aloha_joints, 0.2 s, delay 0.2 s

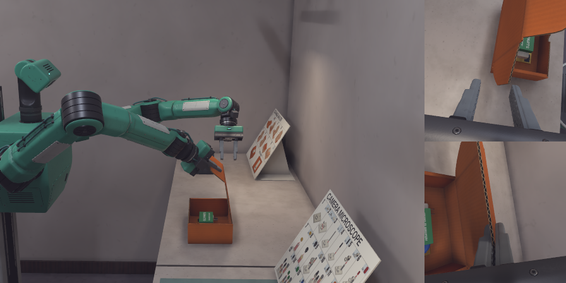R joints 132 32 -135 106 65 -21 -3, 705 -96 235, 70 43 -57, 63 0 78, 2. L joints 99 26 -88 57 122 -82 -58, 758 120 219, -1 -55 -83, -100 -1 1, 40. Torso joints 477. Base. Camera 637 -1675 757, 3 97 -26, 100 -3 2
[1.724, 0.454, -1.532, 0.995, 2.130, -1.425, -1.006, 0.36, 2.309, 0.552, -2.350, 1.851, 1.127, -0.375, -0.054, 0.02, 0.477, 0.000, 0.000, 0.000]

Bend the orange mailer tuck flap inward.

[1.727, 0.453, -1.532, 0.992, 2.131, -1.427, -1.006, 0.36, 1.955, 0.740, -2.013, 1.996, 0.344, -0.678, 0.196, 0.00, 0.475, 0.000, 0.000, 0.000]
